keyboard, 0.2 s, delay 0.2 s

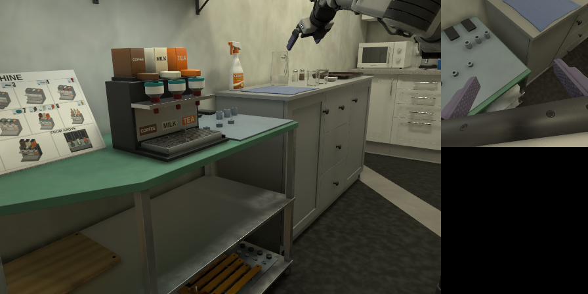R 305 -32 1255, -18 57 81, 92 -18 33, 110. Base. Camera 1103, -1 27 96, 100 3 0

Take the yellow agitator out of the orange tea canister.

> a14 r4 s32 k4 q8
